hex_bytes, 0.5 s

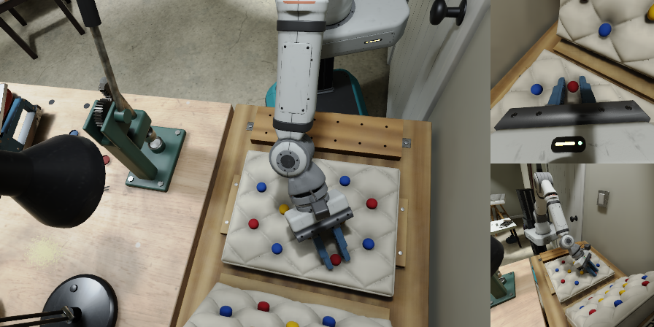R 57 714 133, 30 65 -69, -92 0 -40, 25. Camera 738, -15 89 43, 99 16 0

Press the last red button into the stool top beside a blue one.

9A88074D3800800800735
